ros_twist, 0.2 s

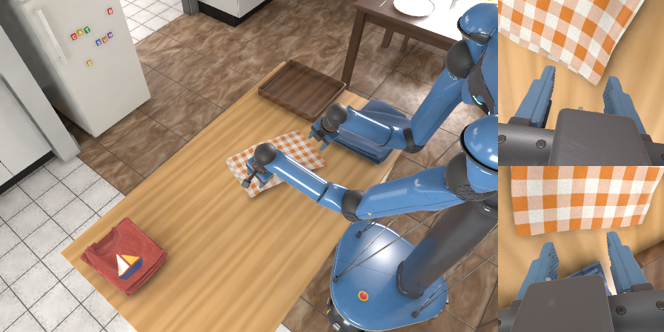R 454 -178 96, 23 -21 -95, 83 -46 30, 57. L 635 67 95, 21 -20 -96, -84 46 -28, 56. Base. Camera 396 805 1213, 20 -56 -80, -95 -31 -2

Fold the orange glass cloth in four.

right_twist: {linear: {x: 0.085, y: -0.044, z: -0.001}, angular: {x: -0.01, y: 0.18, z: 0.51}}
right_gripper: {position: 0.060}
left_twist: {linear: {x: -0.028, y: -0.031, z: -0.009}, angular: {x: 0.00, y: 0.22, z: 0.53}}
left_gripper: {position: 0.058}
cmd_vel: {linear: {x: 0.000, y: 0.000}, angular: {z: 0.00}}
